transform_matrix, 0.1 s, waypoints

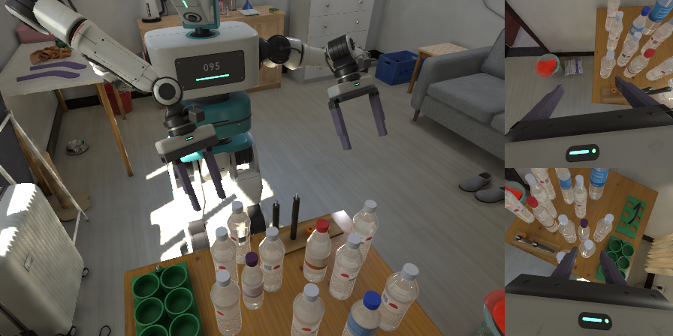R 494 -110 988, 47 14 -87, 29 -96 0, 56. L 432 362 1009, 57 10 -82, 17 -98 0, 128. Base. Camera 1029 -178 1496, -74 25 -62, 33 94 -2
right matrix: 0.835 0.286 0.471 0.494 0.249 -0.958 0.141 -0.110 0.491 0.000 -0.871 0.988; gripper: 0.056
left matrix: 0.803 0.174 0.570 0.432 0.142 -0.985 0.100 0.362 0.579 0.000 -0.816 1.009; gripper: 0.128
base: 0.000 0.000 0.000

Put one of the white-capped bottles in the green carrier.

right matrix: 0.837 0.288 0.466 0.507 0.251 -0.958 0.141 -0.105 0.487 0.000 -0.874 0.962
left matrix: 0.803 0.174 0.570 0.432 0.142 -0.985 0.100 0.362 0.578 0.000 -0.816 1.010
